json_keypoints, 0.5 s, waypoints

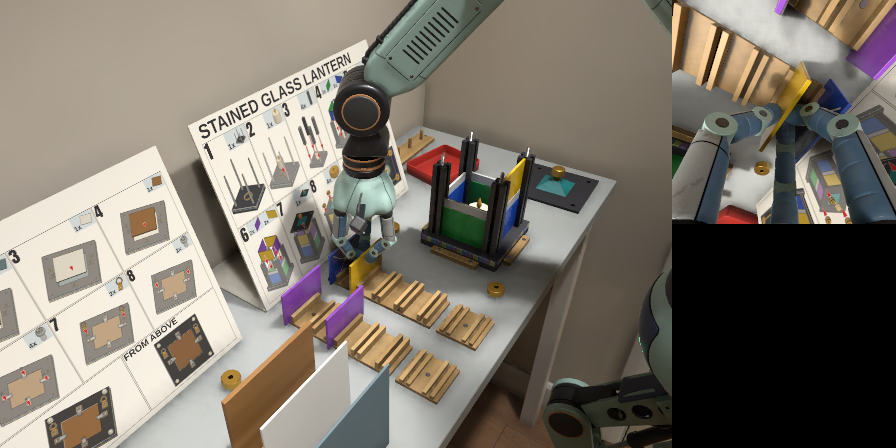R 456 141 842, 0 0 -100, 99 -17 0, 2, tips 0 -11 147, 8 5 146, -5 5 146. Base. Camera 158 774 1396, 39 -71 -58, -89 -46 -3
{"arm": {"points": [456.2, 141.4, 962.0, 445.1, 142.8, 842.0, 466.8, 139.0, 842.0], "thumb": [0.0, -10.8, 146.6], "index": [7.6, 5.0, 145.8], "middle": [-5.3, 4.8, 146.2]}, "base": [0.0, 0.0, 0.000]}

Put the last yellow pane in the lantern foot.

{"arm": {"points": [456.1, 140.5, 978.4, 445.2, 141.8, 858.4, 466.1, 138.1, 858.3], "thumb": [0.0, 4.4, 138.2], "index": [-8.7, -4.7, 134.5], "middle": [10.5, -5.6, 134.4]}, "base": [0.0, 0.1, 0.000]}
